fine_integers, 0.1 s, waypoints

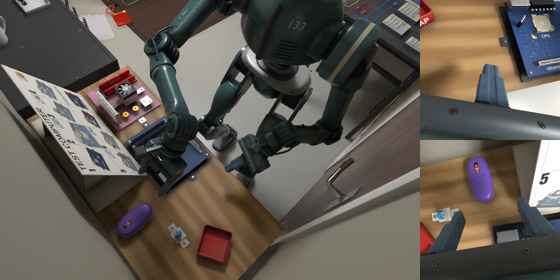R 630 3 145, 51 -6 -86, -12 -99 0, 77. L 426 133 79, 62 -37 -69, -50 -86 1, 0. Base. Camera 776 238 891, -42 -23 -88, -63 77 10
63033,331,14547,29873,-1842,8342,7700,42611,13268,7883,26117,-7028,11213,0,0,0,0

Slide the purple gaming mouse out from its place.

62946,271,14651,29873,-1842,8358,7700,42566,13349,7943,26089,-7078,11299,29,7842,812,328
